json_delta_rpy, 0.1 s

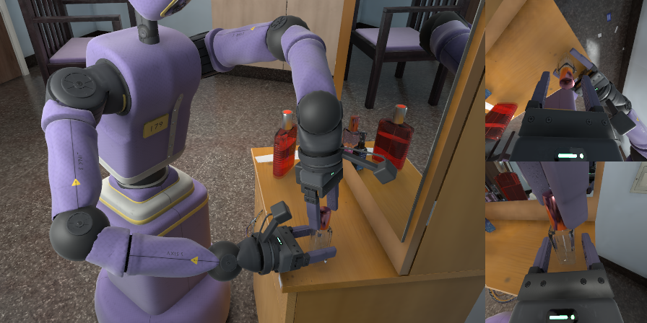R 515 5 656, 52 85 -9, 85 -53 0, 48. L 512 7 721, 17 0 -98, 0 -100 0, 50. Camera 703 -437 1134, -53 64 -56, 77 63 -1

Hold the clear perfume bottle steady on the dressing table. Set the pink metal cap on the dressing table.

{"right": {"rotation": {"roll": 0.0, "pitch": 0.0, "yaw": -0.2}, "grip": 0.22}, "left": {"position": {"x": 0.4, "y": -0.3, "z": -2.1}}}
